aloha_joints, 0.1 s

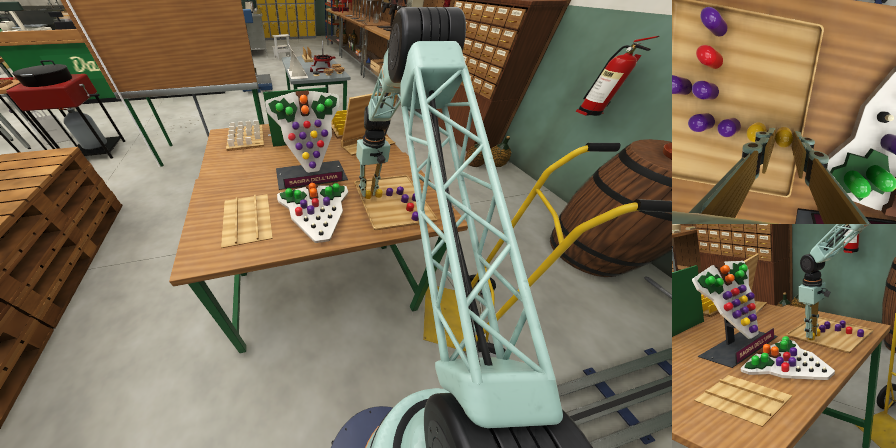R joints 11 58 75 0 47 -11, 964 -184 865, 0 0 -100, 0 100 0, 33. Torso joints 158. Camera 59 191 1591, 69 -17 -70, -23 -97 0
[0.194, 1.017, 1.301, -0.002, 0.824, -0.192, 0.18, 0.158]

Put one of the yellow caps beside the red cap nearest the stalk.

[0.194, 1.004, 1.303, -0.002, 0.834, -0.192, 0.00, 0.158]
